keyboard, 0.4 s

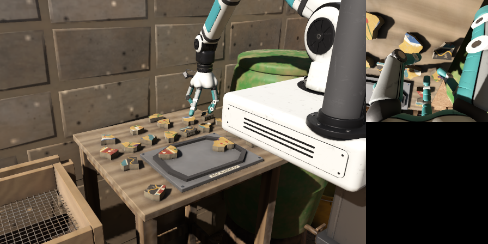R 85 424 1208, 0 100 -1, 99 0 -12, 51, tips 0 -33 147, 112 -36 129, 20 27 147, -20 27 147, -113 -37 129. Base. Camera 488, 0 37 93, 100 -1 0

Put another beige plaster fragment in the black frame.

> d18 f13 w43 q2
